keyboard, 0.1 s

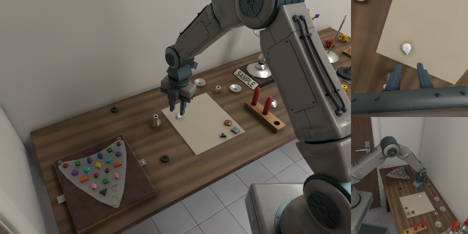R 21 677 702, -1 100 -1, 87 0 -49, 30. Base. Camera 746, 2 71 70, 100 -2 0

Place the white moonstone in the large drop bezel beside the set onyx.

> d3 f8 w8
